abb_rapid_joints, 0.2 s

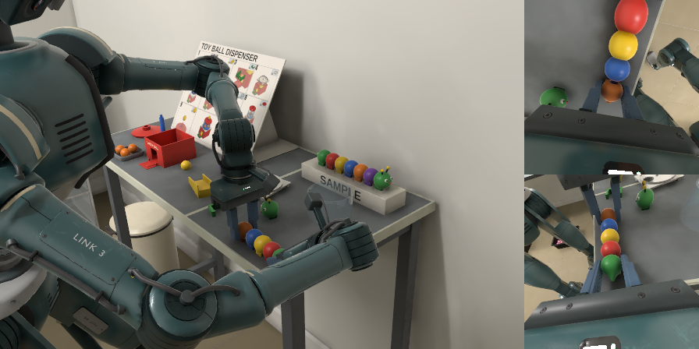R joints 54 19 -63 63 -68 87 -94, 438 -3 23, -50 68 -54, 80 60 1, 33. L joints 75 37 -94 116 -107 83 24, 367 105 22, 1 -1 -100, -84 -54 0, 34. Torso joints 363. Base. Camera 406 -790 574, 0 90 -43, 100 -3 -5
T_ROB_R: MoveAbsJ [54.0,19.0,-63.3,63.3,-68.3,86.9,-93.7], vmax, fine, tool0;
T_ROB_R: g_MoveTo 32.9;
T_ROB_L: MoveAbsJ [74.9,36.5,-94.5,116.4,-107.3,83.2,24.1], vmax, fine, tool0;
T_ROB_L: g_MoveTo 33.6;
Set_torso [363.2];
Set_base [0.0,0.0,0.0];

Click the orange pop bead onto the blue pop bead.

T_ROB_R: MoveAbsJ [53.8,18.7,-63.3,63.2,-68.2,86.9,-94.0], vmax, fine, tool0;
T_ROB_R: g_MoveTo 0.0;
T_ROB_L: MoveAbsJ [74.9,35.5,-94.2,115.2,-107.3,82.9,24.0], vmax, fine, tool0;
T_ROB_L: g_MoveTo 0.0;
Set_base [-0.1,-0.1,0.0];
